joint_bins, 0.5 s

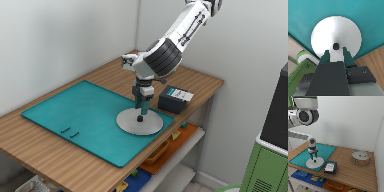R joints -102 77 136 129 -48 -67 -107, 475 132 74, 0 1 -100, 90 -43 0, 44. Torso joints 563. Base. Camera -203 1237 893, 45 -74 -50, -82 -56 10

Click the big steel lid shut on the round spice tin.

129 121 134 119 134 132 129 119 128 128 128 128
